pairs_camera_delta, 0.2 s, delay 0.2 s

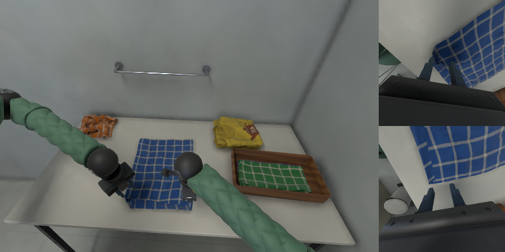R 4 263 734, 3 67 74, 2 -74 67, 38. L -244 248 740, 10 66 74, 69 -59 42, 38. Base. Camera 745, 2 -77 -64

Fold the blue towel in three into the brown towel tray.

R: position x=-1 y=-24 z=+23 rotation rx=-3.2 ry=+5.0 rz=-4.3 | L: position x=-7 y=-22 z=+24 rotation rx=-5.2 ry=-9.4 rz=-11.4 grip=+1 | base forward=+0 left=+0 turn_left=+0.0
